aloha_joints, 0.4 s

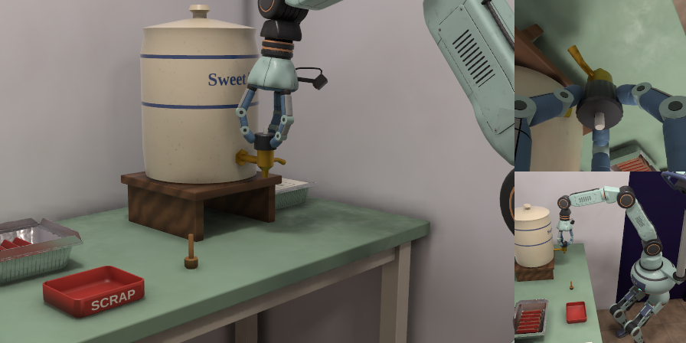R joints 34 18 76 13 73 -126, 467 -266 1019, 11 6 -99, 0 100 6, 36, tips 0 -26 147, 22 12 147, -23 14 147. Torso joints 156. Base. Camera 20 963 1202, 35 -92 -19, -94 -35 0
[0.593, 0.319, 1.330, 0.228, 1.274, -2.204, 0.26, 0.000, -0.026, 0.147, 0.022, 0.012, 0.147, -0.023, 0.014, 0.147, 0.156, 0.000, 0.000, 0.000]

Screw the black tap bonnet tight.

[0.548, 0.270, 1.401, 0.131, 1.174, -1.220, 0.15, 0.000, -0.004, 0.136, -0.006, -0.004, 0.130, 0.004, -0.002, 0.131, 0.156, 0.000, 0.000, 0.000]
